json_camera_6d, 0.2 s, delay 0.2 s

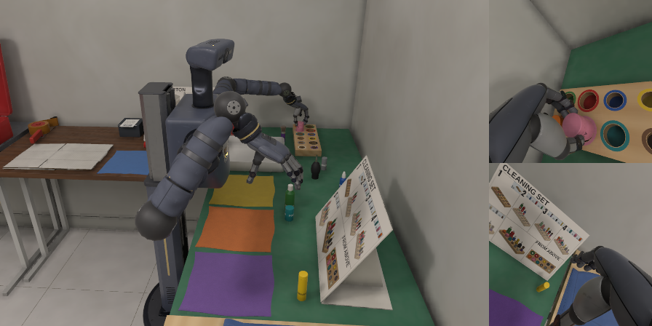R 73 43 997, 0 89 45, 100 3 -7, 96, tips 15 -12 123, 21 106 124, 4 106 125, -13 107 122, -28 104 102. L 301 -216 2133, 1 89 45, -86 23 -45, 32, tips 16 -23 125, 24 -69 126, 7 -70 125, -10 -43 56, -22 -41 51. Base. Camera 842, -1 -89 -45
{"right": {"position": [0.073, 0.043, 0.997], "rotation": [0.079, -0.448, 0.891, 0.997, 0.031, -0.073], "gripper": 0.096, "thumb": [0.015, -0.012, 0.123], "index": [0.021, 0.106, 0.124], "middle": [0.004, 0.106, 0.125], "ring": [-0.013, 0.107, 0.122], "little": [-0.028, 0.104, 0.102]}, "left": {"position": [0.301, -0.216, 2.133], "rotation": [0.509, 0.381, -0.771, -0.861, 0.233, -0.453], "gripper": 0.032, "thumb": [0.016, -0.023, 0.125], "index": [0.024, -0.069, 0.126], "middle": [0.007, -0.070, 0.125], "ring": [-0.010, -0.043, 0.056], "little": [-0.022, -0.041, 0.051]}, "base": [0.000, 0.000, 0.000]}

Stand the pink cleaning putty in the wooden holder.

{"right": {"position": [0.073, 0.043, 0.997], "rotation": [0.079, -0.448, 0.891, 0.997, 0.031, -0.073], "gripper": 0.096, "thumb": [0.015, -0.012, 0.123], "index": [0.021, 0.106, 0.124], "middle": [0.004, 0.106, 0.125], "ring": [-0.013, 0.107, 0.122], "little": [-0.028, 0.104, 0.102]}, "left": {"position": [0.301, -0.205, 2.139], "rotation": [0.509, 0.382, -0.771, -0.861, 0.233, -0.453], "gripper": 0.018, "thumb": [0.017, -0.035, 0.122], "index": [0.023, -0.063, 0.124], "middle": [0.006, -0.065, 0.124], "ring": [-0.010, -0.043, 0.056], "little": [-0.021, -0.041, 0.051]}, "base": [0.000, 0.000, 0.000]}
